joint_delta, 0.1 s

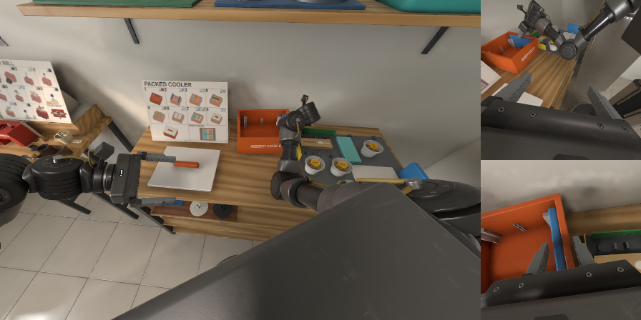R joints 33 3 26 96 55 -80 117, 609 -526 111, 62 -26 -74, -38 -92 0, 47. L joints 51 37 -38 126 -67 13 -117, 400 50 270, -14 -89 -43, -97 21 -13, 110. Torso joints 795. Base. Camera 119 -30 644, 56 -25 -79, -41 -91 0

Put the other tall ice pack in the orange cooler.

R495539444507545462516500 B500500500
